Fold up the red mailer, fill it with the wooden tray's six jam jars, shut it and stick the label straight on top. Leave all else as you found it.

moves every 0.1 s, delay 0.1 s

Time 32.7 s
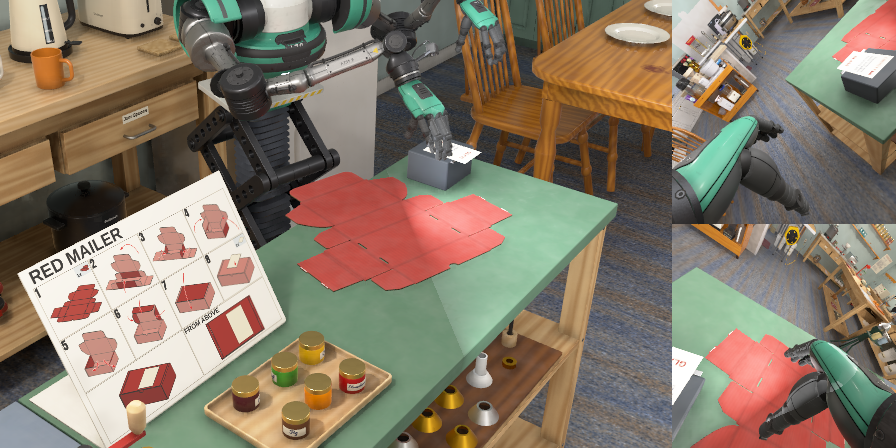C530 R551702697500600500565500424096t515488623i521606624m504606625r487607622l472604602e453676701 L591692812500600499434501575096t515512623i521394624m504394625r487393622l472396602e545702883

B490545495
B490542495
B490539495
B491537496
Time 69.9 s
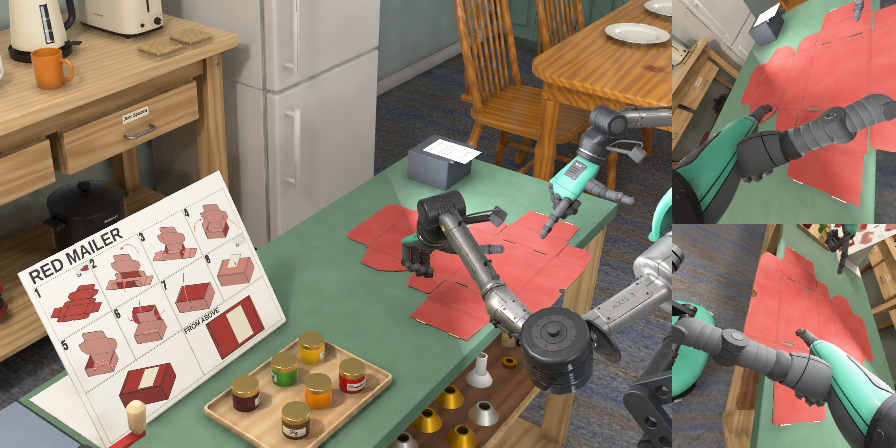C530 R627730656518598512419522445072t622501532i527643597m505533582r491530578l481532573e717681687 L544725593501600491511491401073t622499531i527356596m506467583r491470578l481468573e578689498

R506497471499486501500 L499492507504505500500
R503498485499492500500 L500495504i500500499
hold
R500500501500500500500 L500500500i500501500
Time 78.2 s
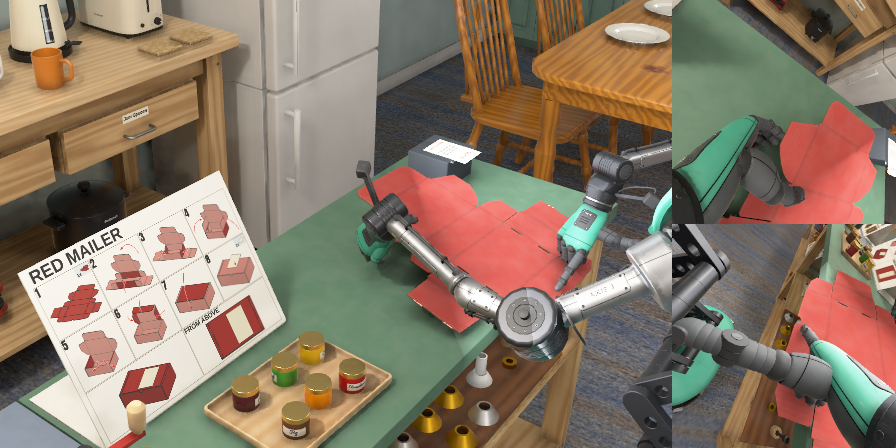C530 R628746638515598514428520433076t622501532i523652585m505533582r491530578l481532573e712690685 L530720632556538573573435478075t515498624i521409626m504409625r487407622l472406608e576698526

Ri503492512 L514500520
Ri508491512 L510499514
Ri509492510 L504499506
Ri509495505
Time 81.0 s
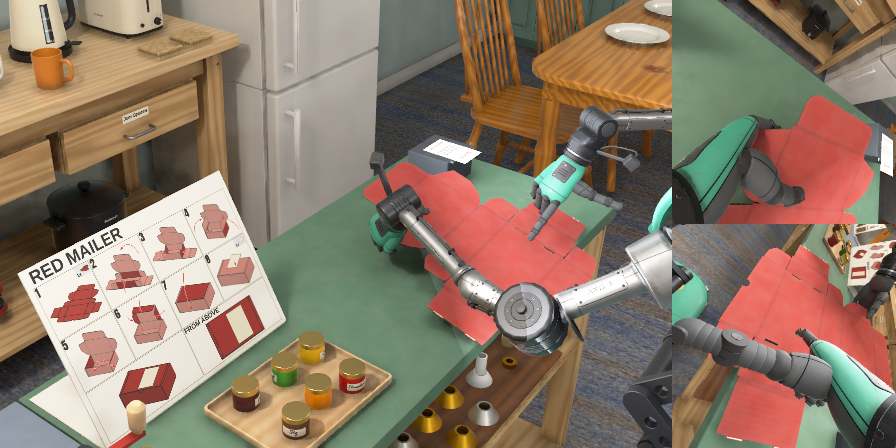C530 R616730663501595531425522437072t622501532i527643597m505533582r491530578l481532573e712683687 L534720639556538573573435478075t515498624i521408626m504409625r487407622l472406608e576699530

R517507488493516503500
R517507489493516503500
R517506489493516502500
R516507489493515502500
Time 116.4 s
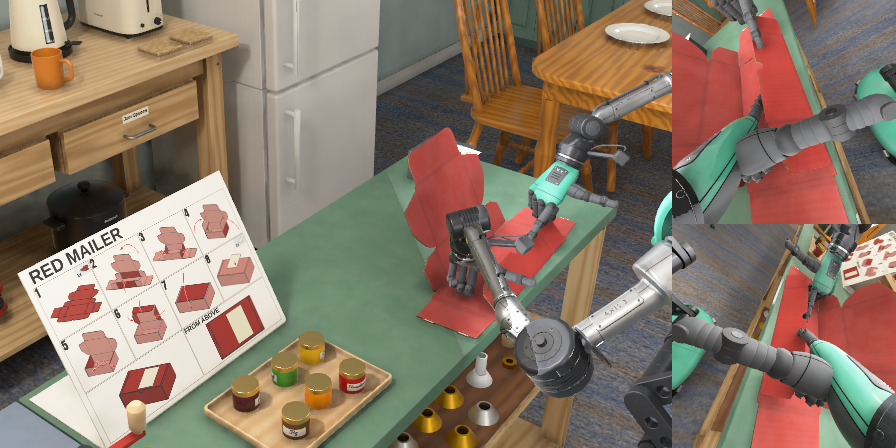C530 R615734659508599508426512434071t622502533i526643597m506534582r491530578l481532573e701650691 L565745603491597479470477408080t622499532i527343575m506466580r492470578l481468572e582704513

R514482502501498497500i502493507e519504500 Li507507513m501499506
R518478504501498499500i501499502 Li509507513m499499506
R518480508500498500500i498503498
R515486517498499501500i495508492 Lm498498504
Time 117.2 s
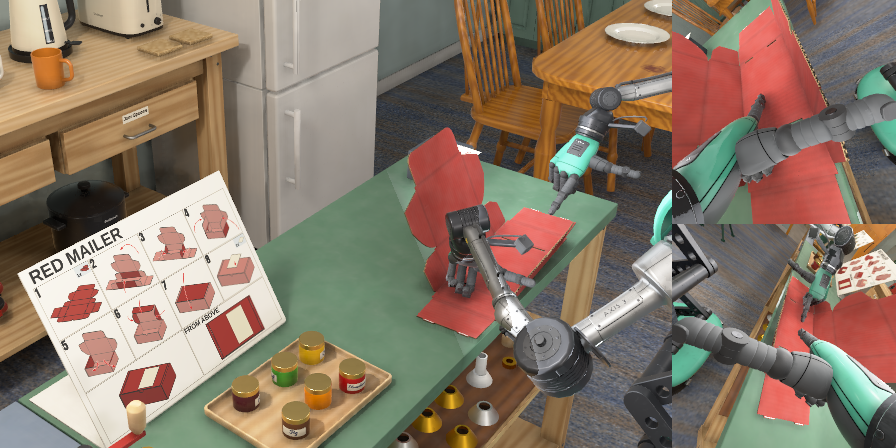C530 R627723674504600504430506428073t622502533i524646594m506534582r491530578l481532573e720655689 L565745603491597478470477407079t622499532i530343574m504466582r492470578l481468572e582704513

R501504540496497503500i502498502 Li505507513m502497501
R495507538497496503500i501498503e487500503 Li504507513m502498503
R488509536498496502500 Li503507513m502499505
R482511534499496501500i500499501 Lm502499506
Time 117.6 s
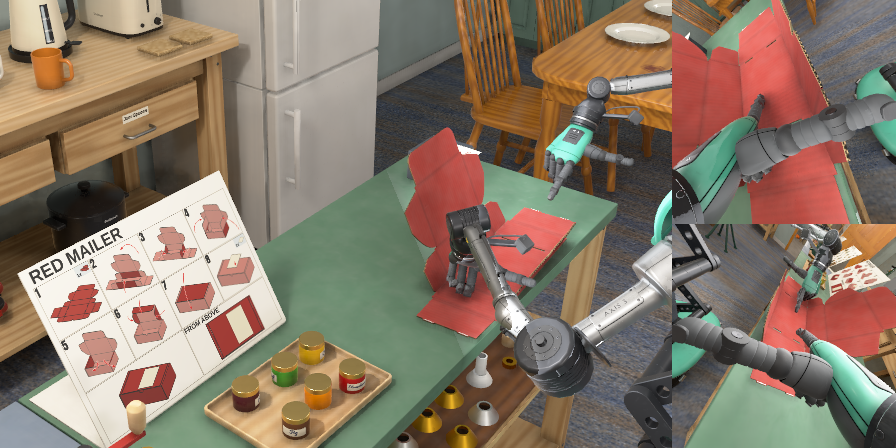C530 R625726690500600499434499425072t622502533i527644596m506534582r491530578l481532572e715656690 L565745603491597478470477408080t622499532i528343574m506466581r492470578l481468572e582704513

R479514531499497501500i500501499 Lm502499506
R477514531499497501500i500503496 Li506507513m501499505
R478514530499496501500 Li508507513m499498504
R484511521e470505500 Li509507513m497497501
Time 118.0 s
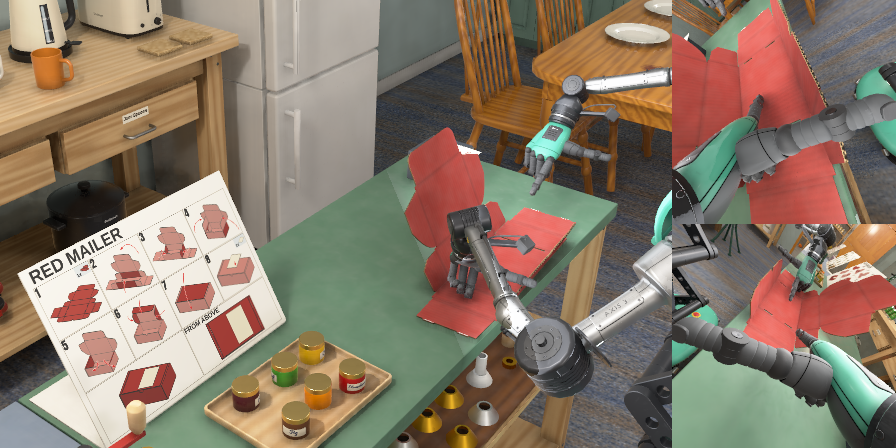C530 R615731704498600496439496421072t622502533i527645595m506534582r491530578l481532572e699660691 L565745603491597478470477408079t622499532i527343574m507468585r492470578l481468572e582704513

R492505509e487500500 Lm497496499
Li509507513
L502516495m499496500
L503516495
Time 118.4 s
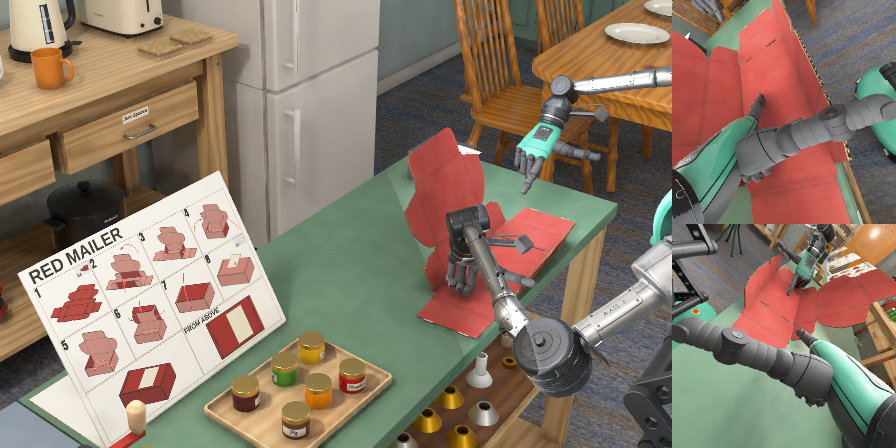C530 R615732705498600497439496421072t622502533i527645595m506534582r491530578l481532572e696660691 L565745603491597478470476408080t622499532i530343574m504466581r492470578l481468572e581704513

R499501501 Li506507513m501498502
R493505503500501500500 Li504507513m502499504
R479516508499503501500 Li503507513m502500505
R468524510498505501500e467525493 Li503507513m502500505
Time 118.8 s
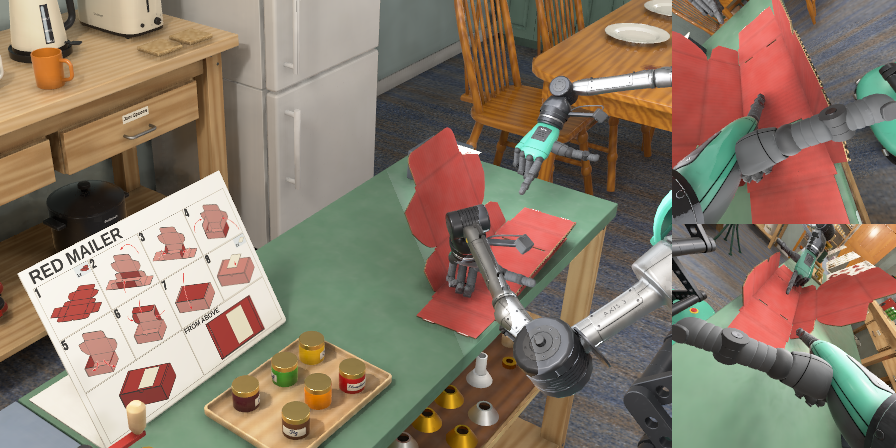C530 R611734706497600496438495422072t622502533i527645595m506534582r491530578l481532572e692662690 L565745603491597478470476408080t622499532i528343574m506466583r492470578l481468572e582704513

R466526506498505501500e466529491 Lm501501504
R471522498499504501500 Li505507513m500500502
R476517489499501502500 Li507507513m499499500
R482512483499499502500 Li508507513m498497498
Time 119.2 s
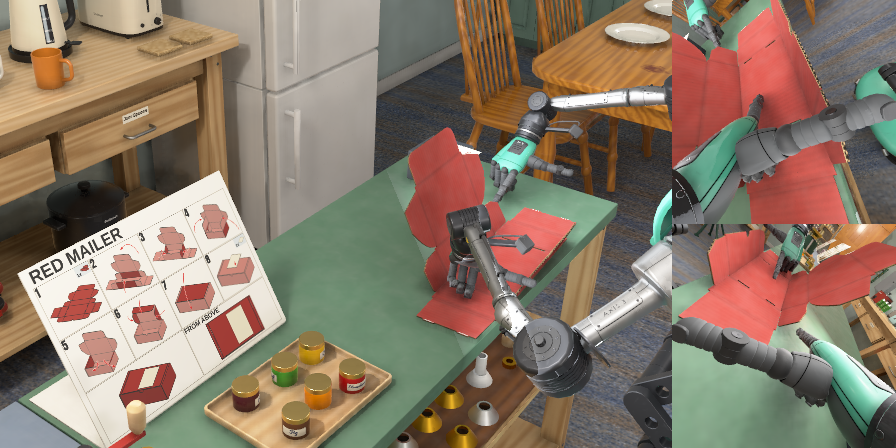C530 R599743705495600494434492425072t622502533i527645595m506534582r491530578l481532572e680672687 L565745603491597478469477408079t622499532i527343573m507468584r492470578l481468572e582704513

R489508481499498501500e501509498 Li509507513m497496499
R496504482499498501500e506505502 Li509507513m498496499
R502499486500498500500
R508495489 Li506507513m500498501
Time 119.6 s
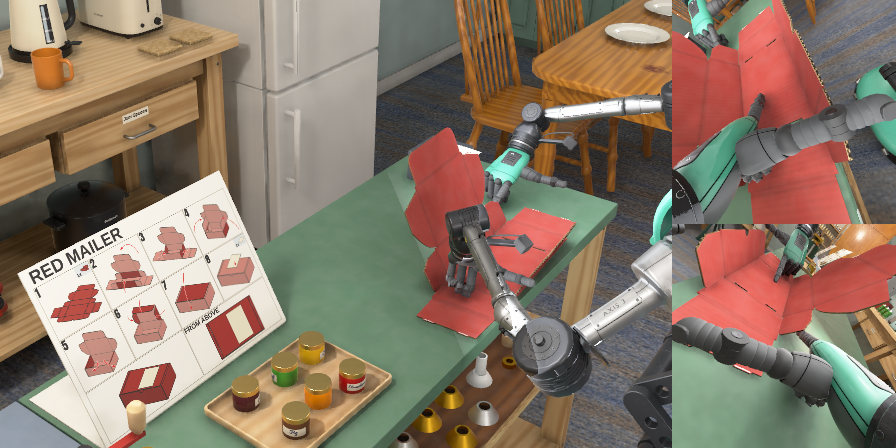C530 R597745697495600493436491423072t622502533i526645595m506534582r491530578l481532572e682673687 L565745603491597478470476408080t622499532i530343573m504465580r492470578l481468572e581704513

R512493490501499499500i501503496 Li504507513m502499504
R514493490502499499500i502503495 Li503507513m502500505
R514493487502499498500i503503495 Li502506513m502500505
R513495482502500497500i504503495 Li502507513m502500505
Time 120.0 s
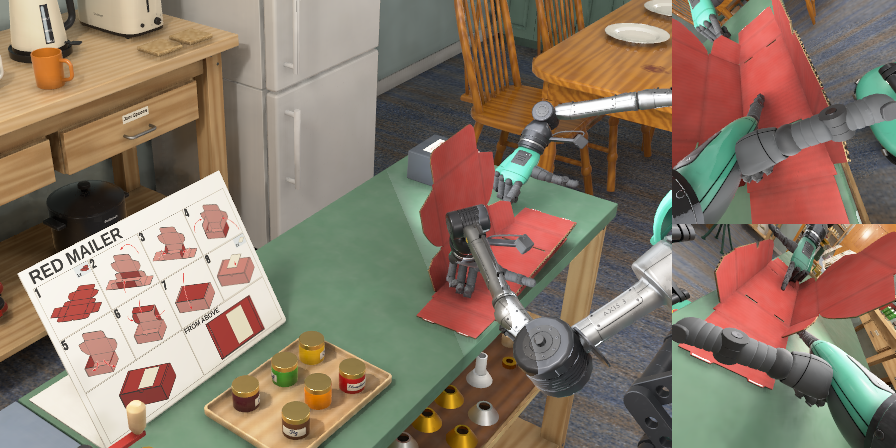C530 R603742693496600496437494423073t622502533i526646594m506534582r491530578l481532572e691669690 L565745603491597478470476408079t622499532i529343573m506467583r492470578l481468572e582704513

R509496477502502498500i505503495
R503496474502503498500i506503495 Lm500498501
R497496475502503497500i506503495 Li506507513m498497499
R492498478502504497500e497490500 Li507507513
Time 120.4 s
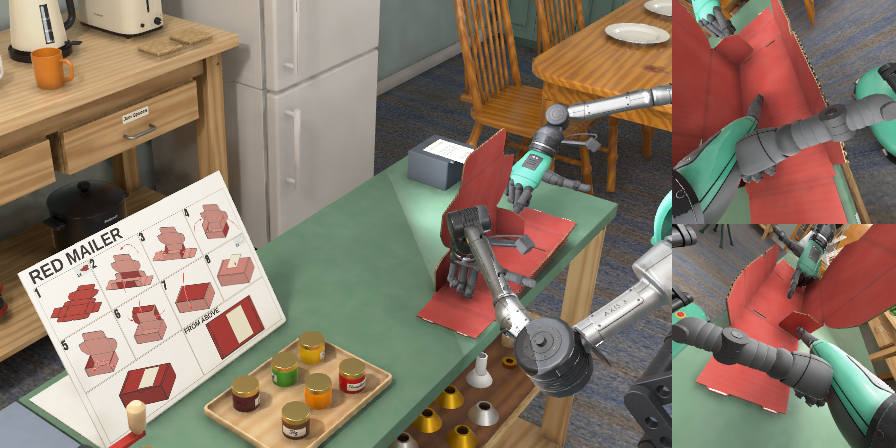C530 R606740683500600499433500425073t622502533i530646593m506534582r491530578l481532572e697666691 L565745603491597478469476408079t622499532i527343573m507467583r492470578l481468572e582704513

R488498483503504497500i500503495 Li509507513m498496499
R489498487503504497500i495504494 Lm498496499
R491499490503505497500i491504494 L502517495m498497500
R493499494502504498500i490504494 Li506507513m499498503
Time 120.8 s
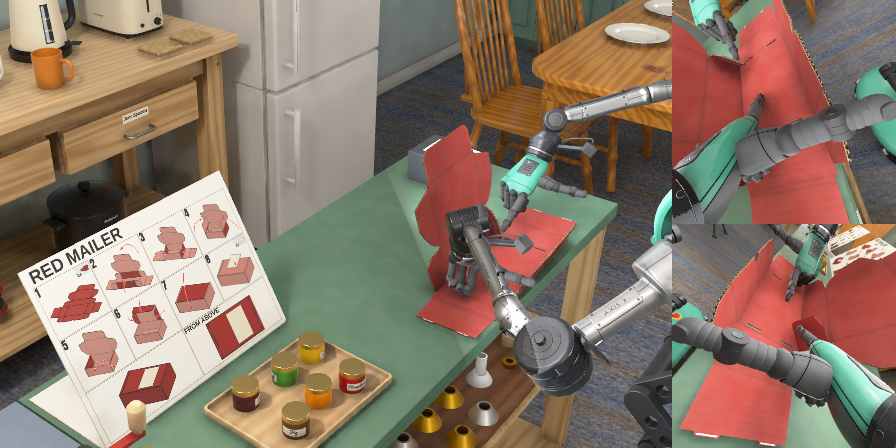C530 R602739676504600504429505430074t622502533i527649589m506534582r491530578l481532572e693663690 L565745603491597478470476408080t622499532i531343573m504465580r492470578l481468572e582704513

R496500498501502499500i492502497 Li504507513m500500505
Ri497498502 Li502507513m502500505
Ri504495508 Li500506513m502500505
Ri509494508 Li499506513m502500505
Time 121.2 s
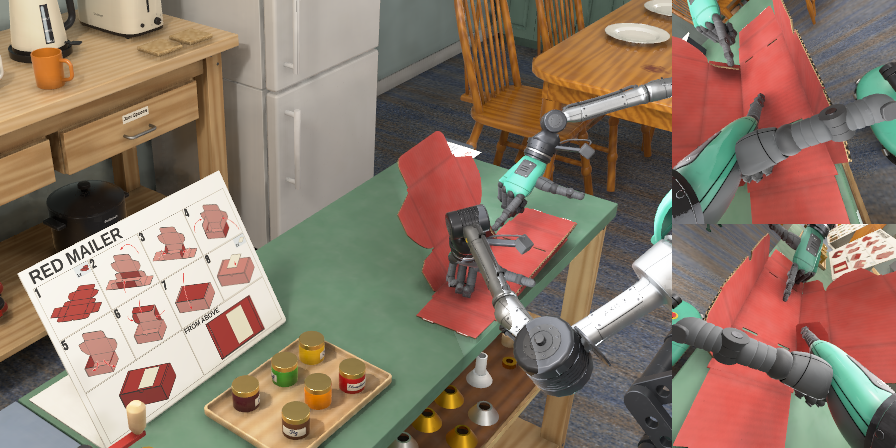C530 R601738676505600504427507432074t622502533i522648591m506534582r491530578l481532572e692662690 L565745603491597478470476408079t622499532i529343573m506467583r492470578l481468572e582704513

R500496502500498499500i510497504 Li500506513m502499504
R504486504501494498500i510497503 Lm501498501
R508476506501492498500i506496503 Li503506513m500497498
R512473506501492499500i500499500 Li506507513m498497498
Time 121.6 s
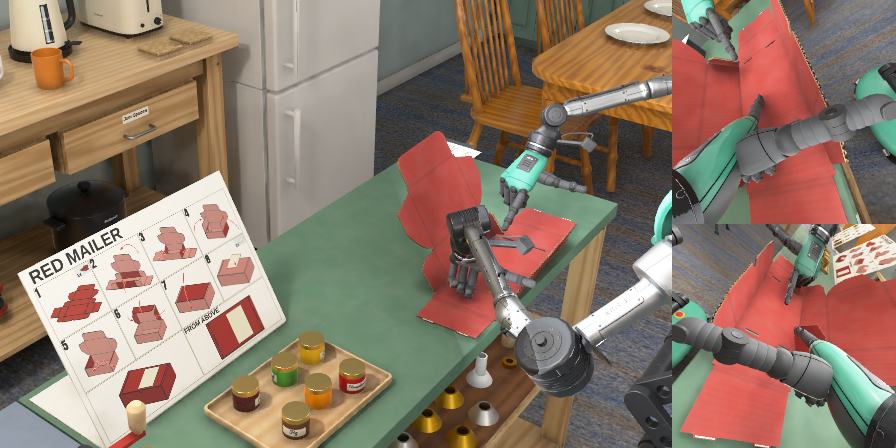C530 R604733677506600506433508427071t622502533i534643597m506534582r491530578l481532572e694660691 L565745603491597479469477408079t622499532i526343574m507467583r492470578l481468572e582704513

R515475505501494499500i494500500 Li508507513m497497499
R518479503501497498500i493502499 Li509507513m497497499
R524484499500498498500e524490500 Li509507513m498497501
R532490495 Li507507513m499498503
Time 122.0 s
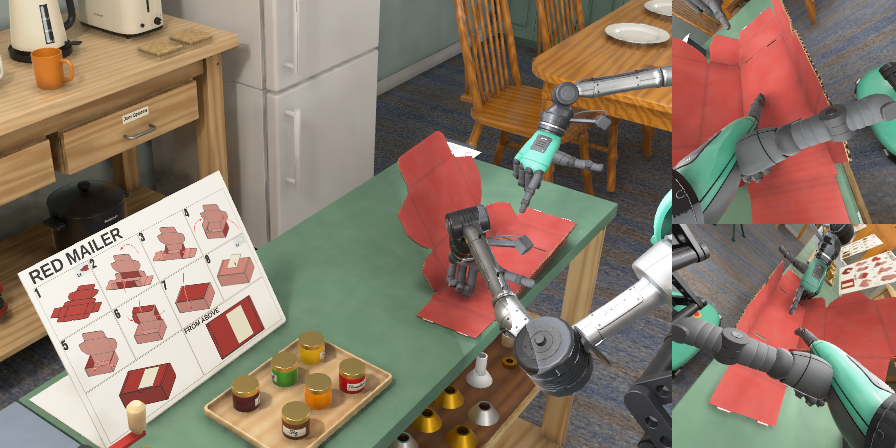C530 R612723678506599508437510423072t622502533i528644597m506534582r491530578l481532572e702657691 L565745603491597478469477408080t622499532i530343574m504465580r492470578l481468572e582704513

R539496493 Li505507513m501499506
R544501492 Li503506513m502500506
R545505491 Li501506513m502500505
R541509491 Li500506513m502499504
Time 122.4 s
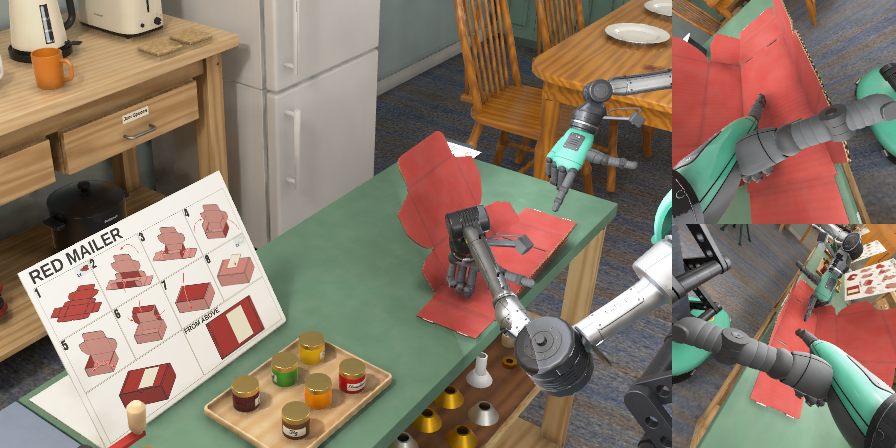C530 R633723674506599508438510423072t622502533i527644597m506534582r491530578l481532572e721658689 L565745603491597479470477408079t622499532i529343574m506467584r492470578l481468572e582704513

R534514492 Li500506513m502499503
R525520494 Lm501498500
R516525496499500500500 Li503506513m499497498
R508528498 Li506507513m497497498
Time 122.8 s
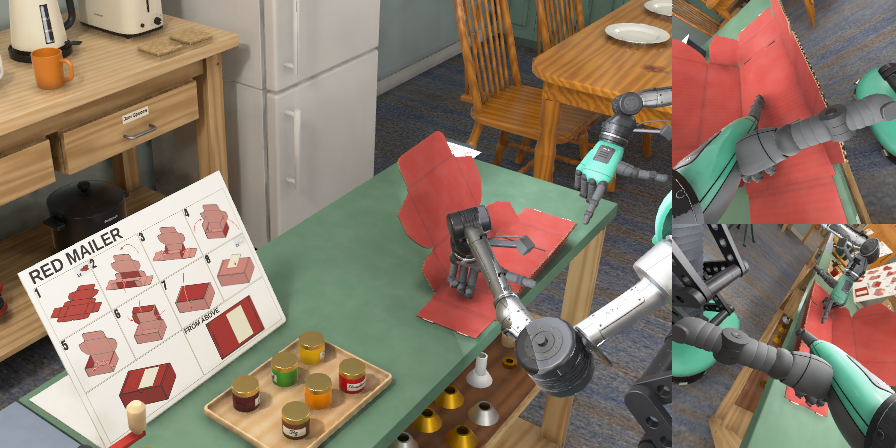C530 R643732671506600507437509423072t622502533i527644597m506534582r491530578l481532572e732661685 L565745603491597479469477408079t622499532i527343574m507467582r492470578l481468572e582704513

R501526500499499500500 Li508507513m497497499
R495522501 Li508507513
R492517501 Li507507513m498498502
R489511503500499500500 Lm499499505
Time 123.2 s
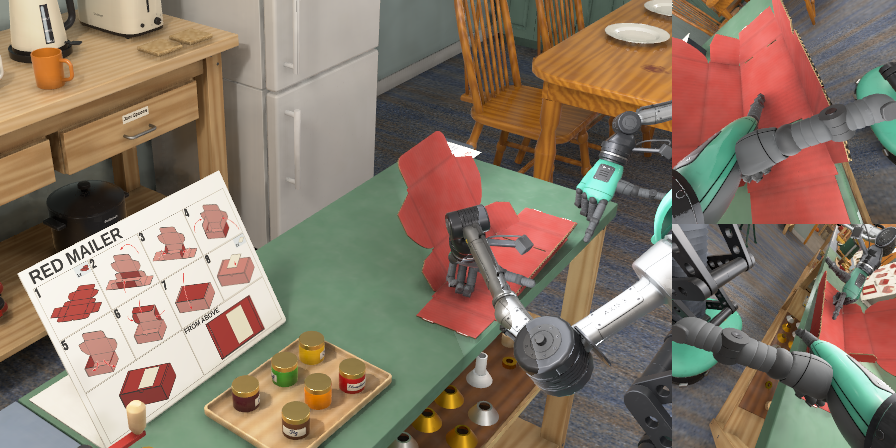C530 R642740671506600507438509422072t622502532i527644597m506534582r491530578l481532572e729662686 L565745603491597478470477408080t622499532i531343573m504466581r492470578l481468572e582703513

R487506505500498500500 Li504507513m500499506
R487501507500498500500e484496506 Li502506513m502499506
R487498509500498500500e485496505 Li500506513m502499505
R486496512501498499500 Li499506513m502499503
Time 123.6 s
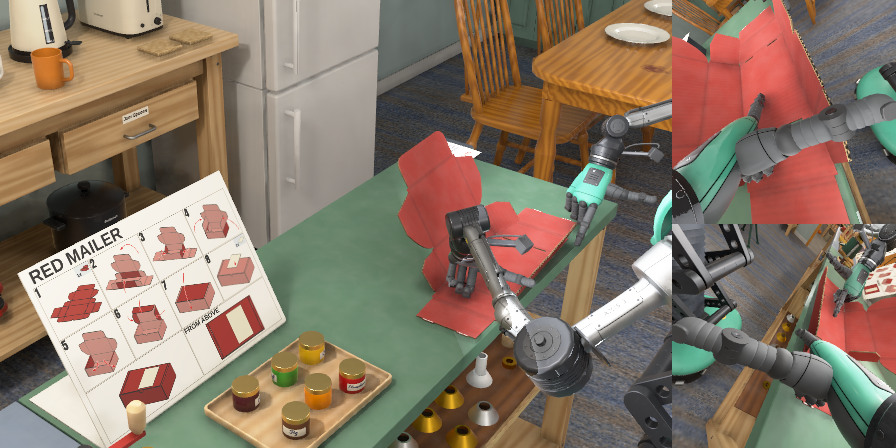C530 R637741673506600507441509420072t622502532i527644597m506534582r491530578l481532572e723662689 L565745603491597478469477408079t622499532i529343573m506468584r492470578l481468572e581704513

R485496511501497499500 Li499506513m502498501
R485497510 L501516495m501497498
R484498509501498499500 Li503506513m499497499
R483499508501497499500i499501498 Li505506513m497497498
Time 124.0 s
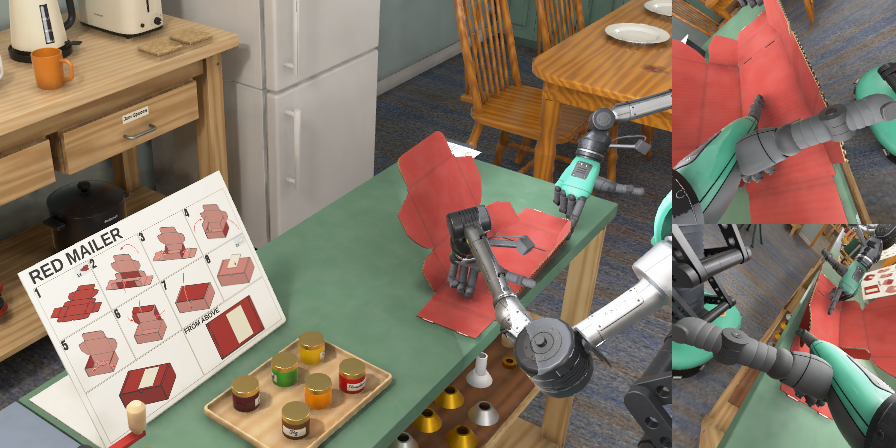C530 R630739678507599509444511418071t622502532i528643597m506534582r491530578l481532572e716661690 L565745603491597478469477408080t622499532i527343573m507466582r492470578l481468572e582704513

R483499505i498502497 Li508507513
R483499502501498500500i497502496 Li508507513m498498500
R483499499501498500500i496501498 Li507507513m498500503
R483500496501497499500i495500500 Lm499501505
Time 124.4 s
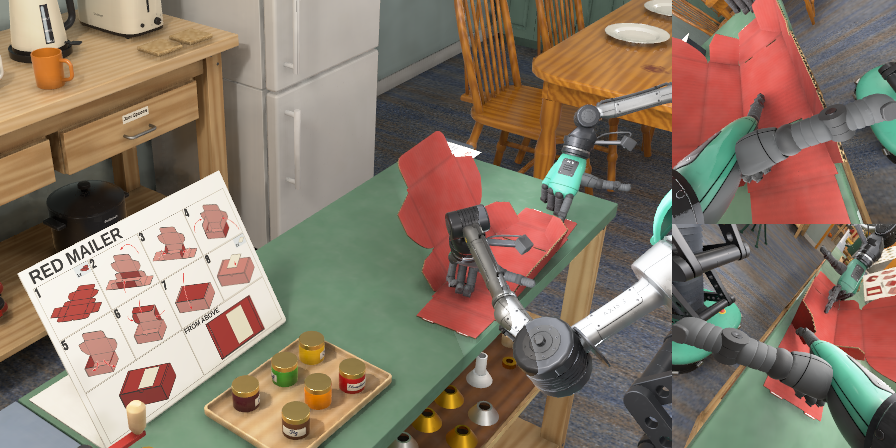C530 R625738678506599510447512416072t622502532i527644595m506534582r491530578l481532572e709661691 L565745603491597478469476408080t622499532i530343573m504466581r492470578l481468572e581704513

R483500492501497499500i495498503 Li504507513m500501504
R483499488502497499500i497497505e481496501 Li502506513m502500504
R484499486502496499500i501496505e481495500 Li500506513
R486499485502495499500i505498503e483497500 Li499506513m502498501
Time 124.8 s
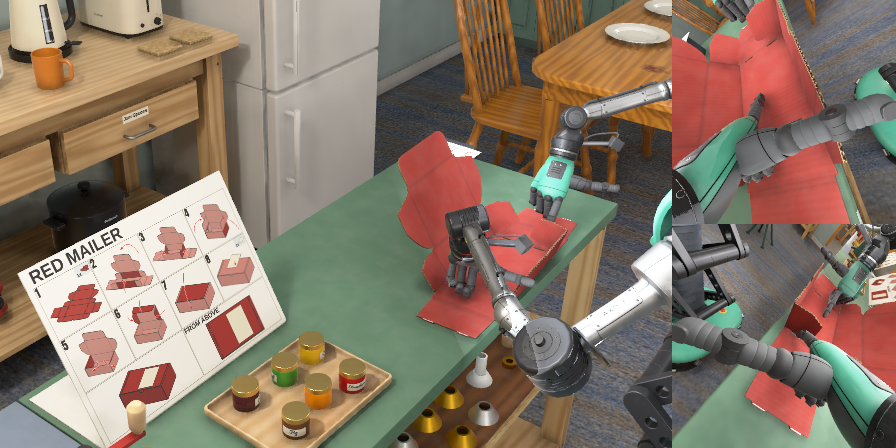C530 R618738674507599512452514413070t622502532i523641600m506534582r491530578l481532572e701660691 L565745603491597478469476408079t622499532i529343573m506468585r492470578l481468572e581704513

R489500486501495499500i508501498e486498499 Lm502497498
R493501489501495499500i510505493
R494500493502496499500i508503495 Li503506513m500497498
R497502496i503504495 Li505506513m498498499
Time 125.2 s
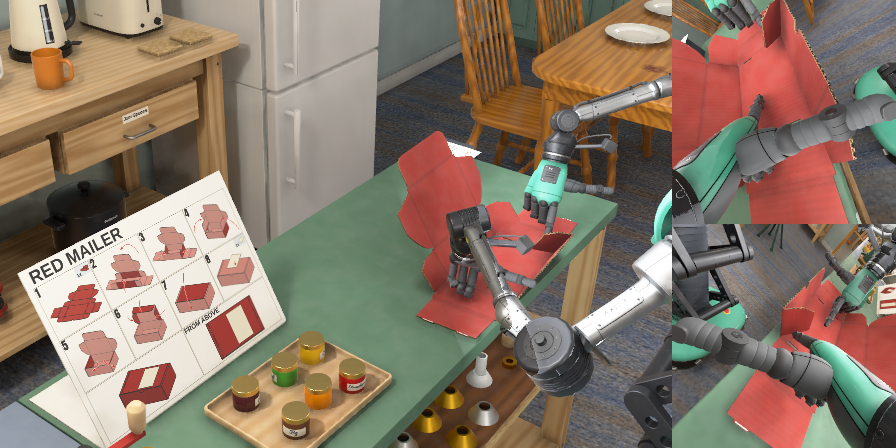C530 R615737669507599515458517411070t622502532i532640601m506534582r491530578l481532572e696659691 L565745603491597478469477408080t622499532i526343573m508466581r492470578l481468572e582704513

R498501499500499500500i497504495 Li507507513m497499501
Ri491505495 Li509507513m497500503
Ri491505495 Li508507513m498501504
Ri490504494 Lm499501504
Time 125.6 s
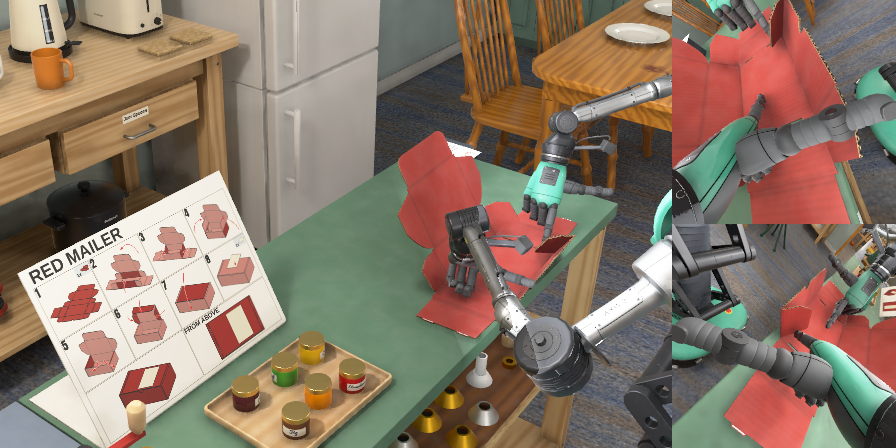C530 R615737668507599515459517410071t622502532i524643598m506534582r491530578l481532572e696659691 L565745603491597479469477408079t622499532i530343574m504467582r492470578l481468572e582704513

Ri495504495 Li505506513m500501504
R499500500i502503495 Li502506513m502500503
Ri510502497 Li500506513m502498501
Ri510500499 Li499506513m502497498
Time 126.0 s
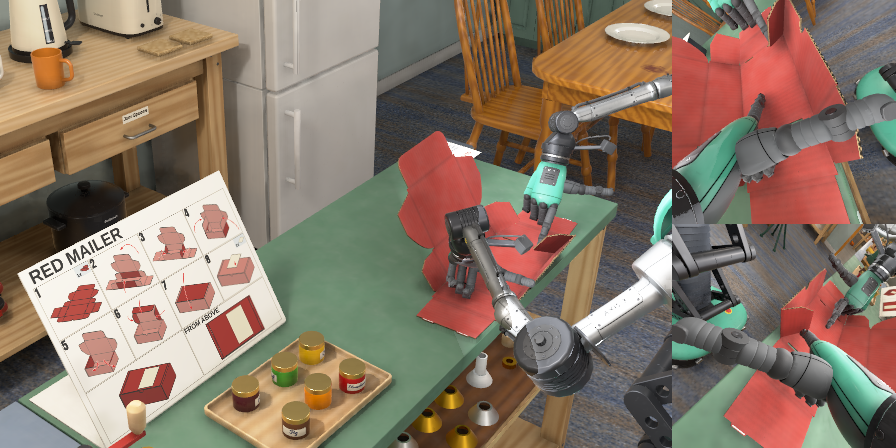C530 R615737668507599515459517411073t622502532i525647592m506534582r491530578l481532572e696659691 L565745603491597478469477408079t622499532i529343573m506468584r492470578l481468572e582704513

R499501500i510496504 Li500506513m502497499
Ri509493508 L501516495m501497499
Ri507496505 Li502506513m499497499
Ri501496505 Li504506513m497497500
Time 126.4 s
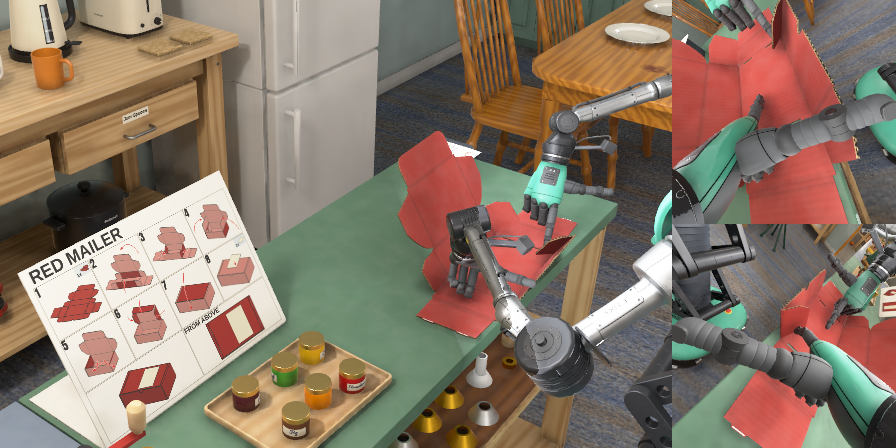C530 R615737668507599515459517411071t622502532i533642598m506534582r491530578l481532572e696659691 L565745603491597478469477408080t622499532i527343573m507466581r492470578l481468572e582704513

Ri493497504 Li506507513m497498502
Ri490498503 Li507507513m498500505
Ri490501500 Lm498500505
Ri491504495 Lm499500505
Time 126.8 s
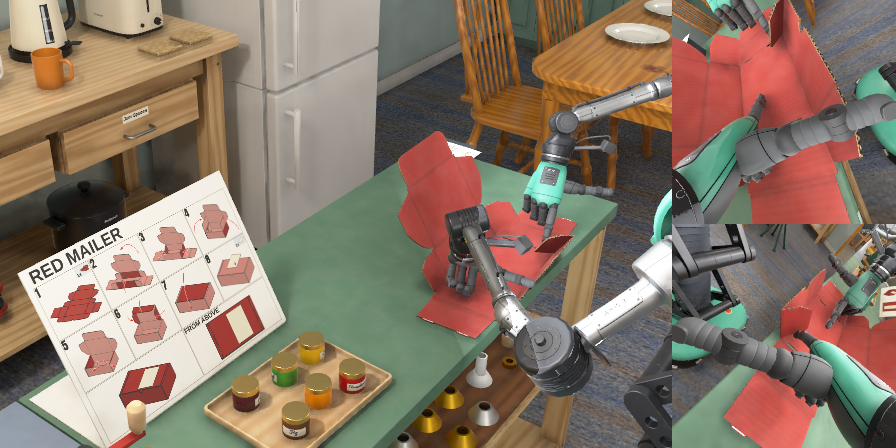C530 R615737668507599515459517410070t622502532i524640601m506534582r491530578l481532572e696659691 L565745603491597479469477408079t622499532i530343574m504467583r492470578l481468572e582704513

Ri495507491 Li503506513m501500504
Ri502504495 Li501506513m502499503
Ri510504496 Li499506513m502498501
Ri510503496 Li499506513m502497499
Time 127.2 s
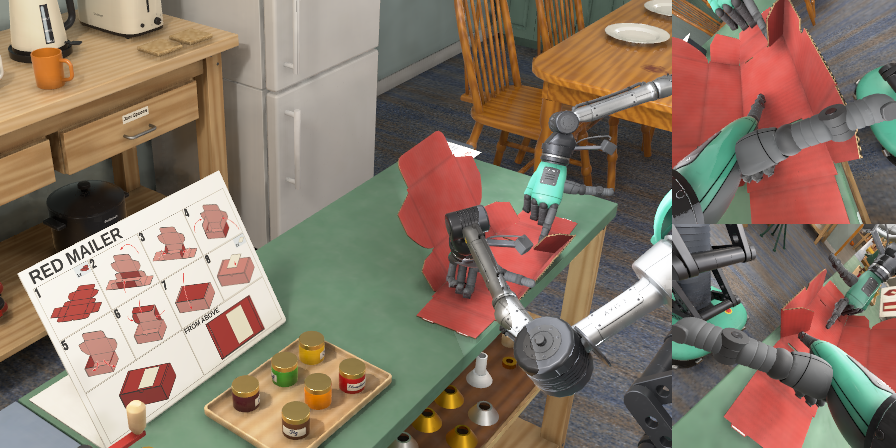C530 R615737668507599515459517411072t622502532i522644597m506534582r491530578l481532572e696659691 L565745603491597479469477408079t622499532i529343574m506468584r492470578l481468572e582704513

Ri510503495 Li499506513m502497499
Ri511503495 Lm501497499
Ri508503495 Li503506513m499497499
Ri503503495 Li505506513m497498500
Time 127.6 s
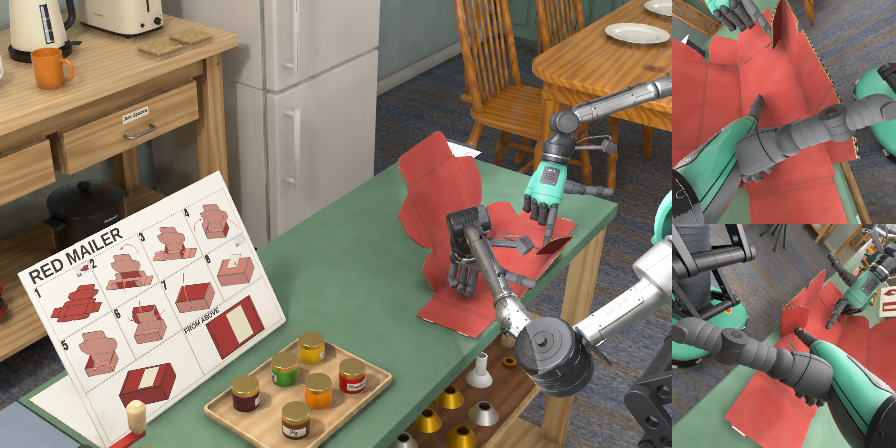C530 R615737668507599515459517411073t622502532i534646593m506534582r491530578l481532572e696659691 L565745603491597479468477408080t622499532i526343574m508466580r492470578l481468572e582704513

Ri495504495 Li508507513m497499503
Ri490504494 Li508507513m498500505
Ri490504494 Li507507513m498500505
Ri490503495 Lm499500505
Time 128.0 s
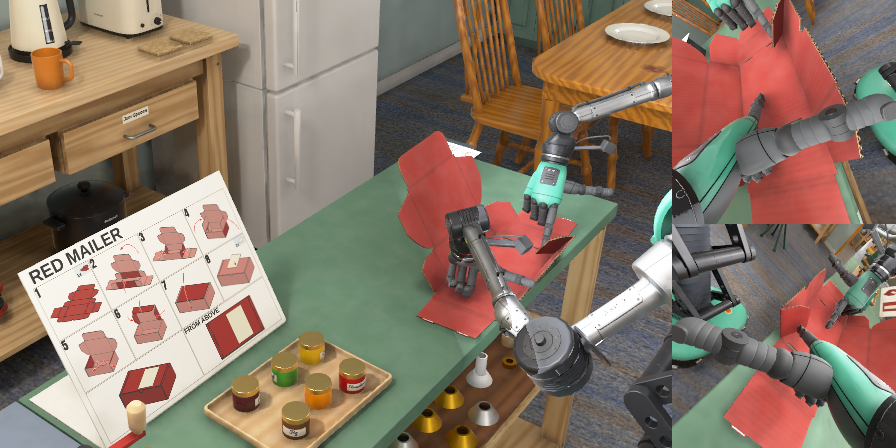C530 R615737668507599515459517410074t622502532i525649590m506534582r491530578l481532572e696659691 L565745603491597478469477408079t622499531i530343573m505467583r492470578l481468572e582704513

Ri495503494 Li504507513m500499504
Ri501502496 Li501506513m502499502
Ri510500501 Li499506513m502498500
R499498501500501500500i510499501 Li498506513m502497499
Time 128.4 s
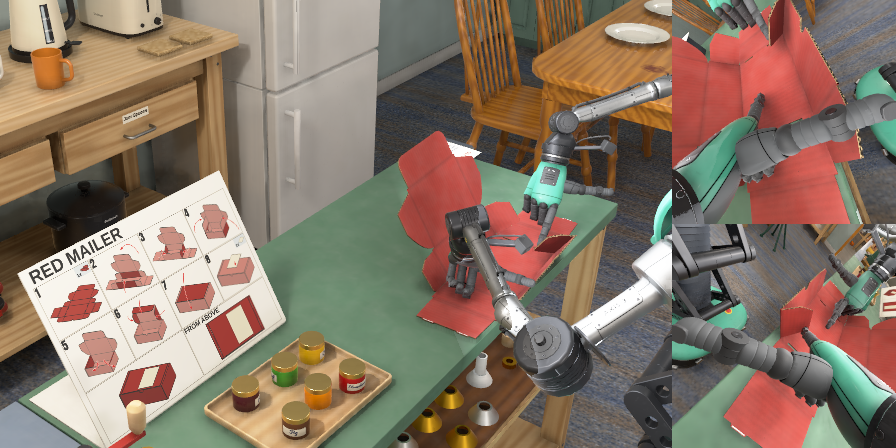C530 R615737668507599515459517410075t622502532i523649589m506534582r491530578l481532572e696659691 L565745603491597478469476408079t622499531i529343573m506468584r492470578l481468572e582704513

R500491501500504499500i510499501 Li498506513m502497499
R501483502500508499500i510499500 Li500506513m501497499
R501479502500509500500i507501497 L501513496i502506513m499497499
R499477503501509499500i500503495 L500508496i504506513m497498500
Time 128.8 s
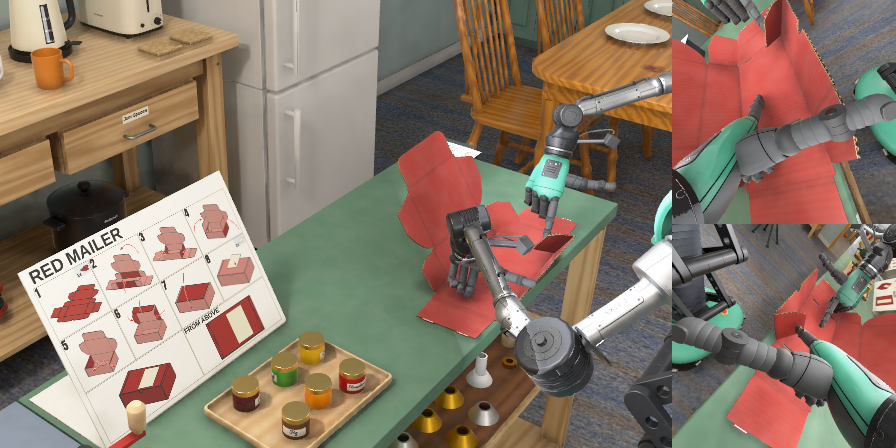C530 R616731668509599515450517415073t622502532i535646593m506534582r491530578l481532572e699657691 L565745603491597478469476408080t622499531i526343573m507465581r492470578l481468572e582704513

R495475504502507498500i491504494 L501500497i506507513m497499502
R492473504503506498500i490504495e498486499 L501492497i508507513m498501504
R491474502504505497500i495501499e490483498 L498484495i509507513m499502503
R488476497506505496500i500499502 L493480492496502501500i505507512m501502500
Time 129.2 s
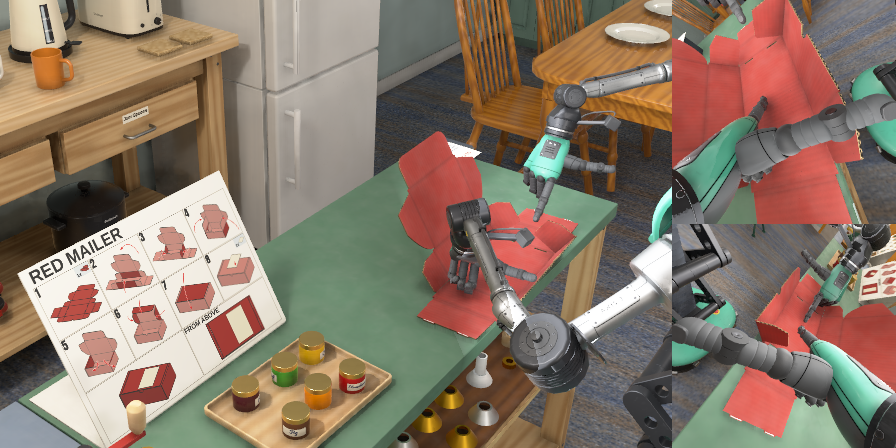C530 R613720670513598518443522421074t622502532i526649589m506534582r491530578l481532572e699652691 L565741602491596474469472409077t622499531i533349585m504465584r492470578l481468572e580703514

R485481490508504494500i501497505 L486480486499502500500i498508512
R483487484509503493500 L479484480502502498500i493506509
R482495480508502493500 L474489474504503497500i493503504
R482502479508501494500 L469493470506504497500i495501502m500500499
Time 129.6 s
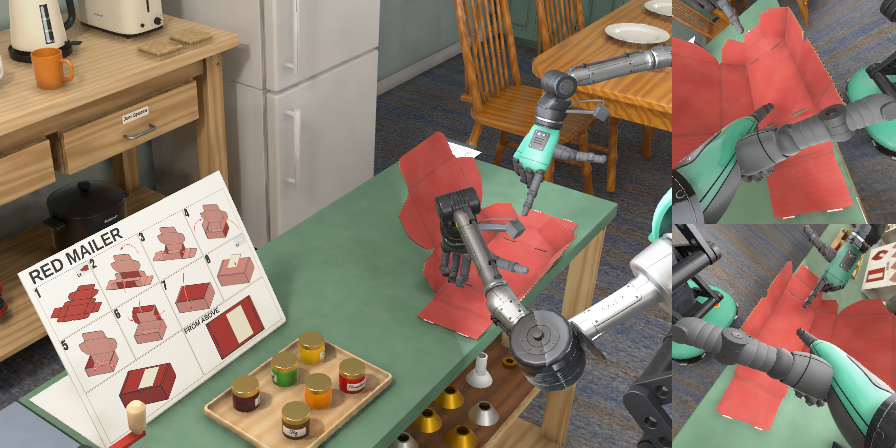C530 R606714663524592529442538428072t622502532i527645595m506534582r491530578l481532572e687645688 L556734593492597478464477410073t622499531i528356597m506467583r492470578l481468572e579698509

R485511481506501495500 L466497469506504496500i498500500
R488519484503501497500e476499492 L464500471507504496500
R491527487 L466502474507503496500i500498498
R492531489 L471504478506503497500
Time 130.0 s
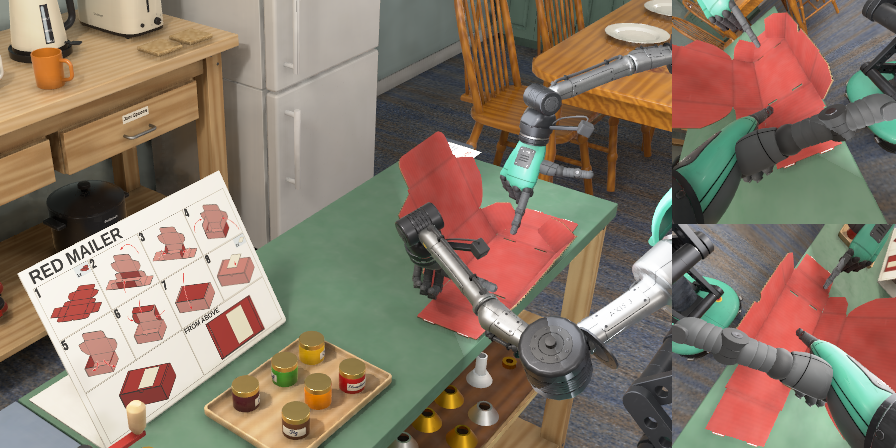C530 R601723657529590533443544430072t622502532i527645595m506534582r491530578l481532572e675645684 L541734580497599489458489410072t622499531i527357598m506467582r492470578l481468572e580695501

R495535491 L479503485504502498500
R497534494 L488502491502501499500i500497496
R499521497 L495501496
R500507499 L499500499500500500500
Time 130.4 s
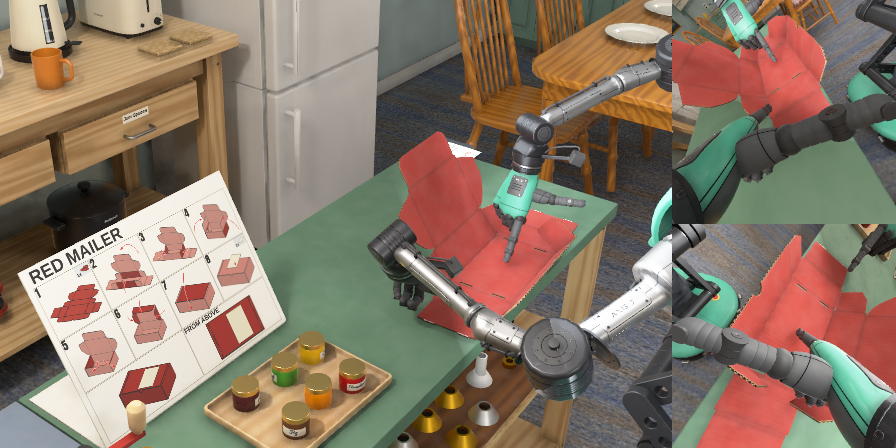C530 R600734655529590533443544430072t622502532i527645595m506534582r491530578l481532572e671651683 L537735577498600492456492410074t622499531i527354595m506467582r492470578l481468572e580695500

Li500499499
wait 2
L500500500
Li500501501
L500500501
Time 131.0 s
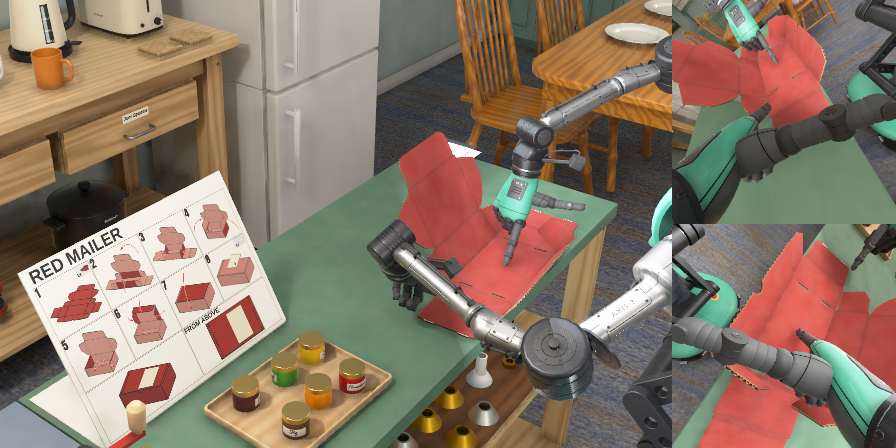C530 R600734655528590533443543430072t622502532i527645595m506534582r491530578l481532572e671651683 L537735577498600492456492410074t622499531i527354594m506467582r492470578l481468572e580695500

Li500501501
Li500502502
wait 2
R501501500
R501504500
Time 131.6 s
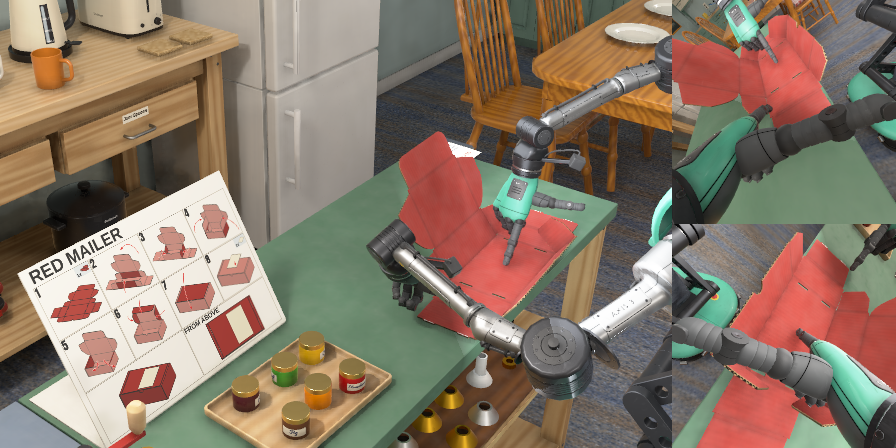C530 R600734655528590533443543430072t622502532i527645595m506534582r491530578l481532572e671651683 L537735577498600492456492410072t622499531i527357597m506467582r492470578l481468572e580695501

R500506500
R500507500
R500508500i501504495
R501508500i500504495
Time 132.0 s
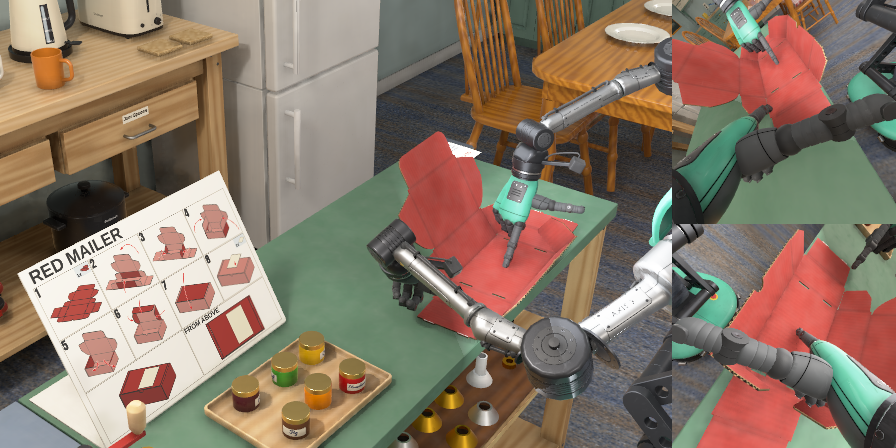C530 R600736655527591532443542430073t622502532i527647593m506534582r491530578l481532572e671653684 L537734577498600492456492410072t622499531i527357597m506467582r492470578l481468572e580695501

Ri500503495
R500506499i499501498
R500506499i499501498
R501507499
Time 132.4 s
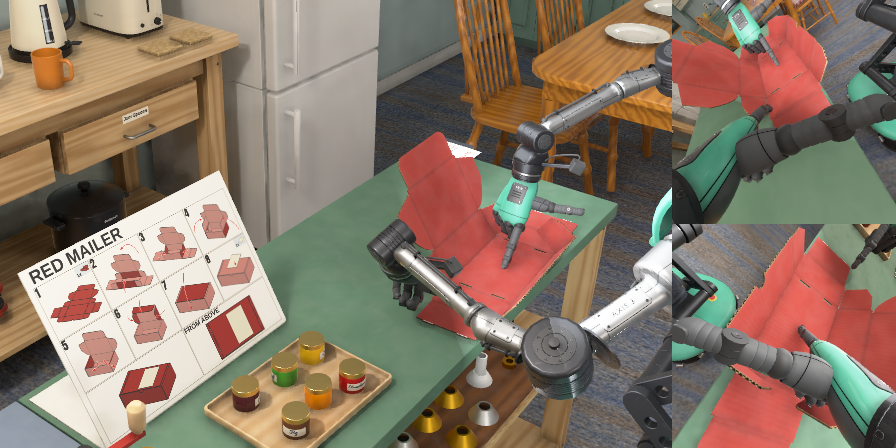C530 R600737655526591531442541429075t622502532i527650588m506534582r491530578l481532572e672654684 L537735577498600492456492410072t622499531i527357597m506467582r492470578l481468572e580695501

R501507500503500498500i499501499
Ri499500500
Ri499498503
Ri498495508
Ri498493510
